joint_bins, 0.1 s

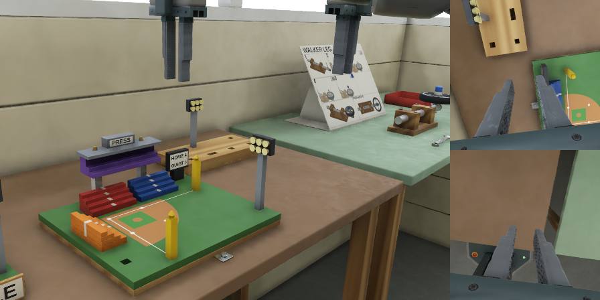R joints 93 45 -77 135 -78 99 97, 425 -184 251, 0 1 -100, -9 -100 -1, 28. L joints 92 26 -83 87 -88 98 -33, 660 118 235, -1 0 -100, -100 9 1, 35. Torso joints 711. Base. Camera -19 803 367, 59 -75 -29, -78 -63 4

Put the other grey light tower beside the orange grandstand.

125 137 129 128 126 129 119 55 129 116 127 113 127 127 125 69 128 128 128 128
